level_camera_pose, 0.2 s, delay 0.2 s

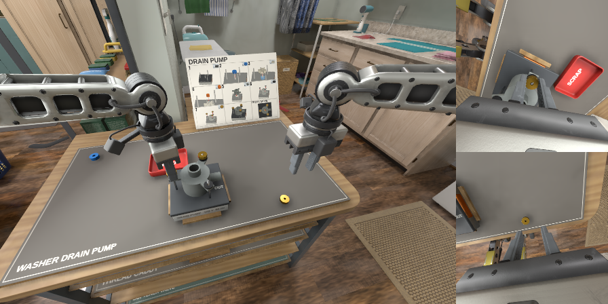R 187 324 304, 0 100 0, 97 0 25, 36. L -146 340 301, 0 100 0, -46 0 89, 23. Base. Camera 466, 0 67 74, 100 0 0
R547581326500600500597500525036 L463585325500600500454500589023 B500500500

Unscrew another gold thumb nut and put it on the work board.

L463585325500600500402500519000
